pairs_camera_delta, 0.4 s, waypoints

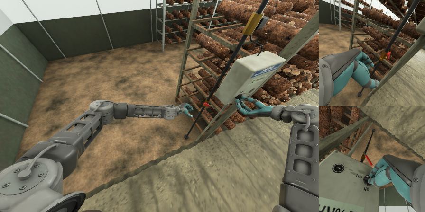R 440 -38 561, -39 -74 54, -16 63 76, 4, tips 14 42 124, 18 59 125, 4 62 125, -12 56 122. L 230 48 770, 77 49 41, -14 76 -63, 47, tips 15 -16 125, 21 -77 126, 4 -78 126, -12 -78 122. Base. Camera 1488, 0 -59 -81

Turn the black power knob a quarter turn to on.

R: position x=+6 y=+30 z=-18 rotation rx=-0.1 ry=-0.4 rz=-0.1 grip=+24 thumb thumb_x=+0 thumb_y=-19 thumb_z=+0 index index_x=-1 index_y=+15 index_z=+0 middle middle_x=+0 middle_y=+14 middle_z=+0 ring ring_x=+0 ring_y=+17 ring_z=+0 | L: position x=-1 y=+2 z=+0 rotation rx=+0.2 ry=+0.0 rz=-0.2 thumb thumb_x=-1 thumb_y=+0 thumb_z=+0 index index_x=+0 index_y=+0 index_z=+0 middle middle_x=+0 middle_y=+0 middle_z=+0 ring ring_x=+0 ring_y=+0 ring_z=+0 | base forward=+0 left=+0 turn_left=+0.0
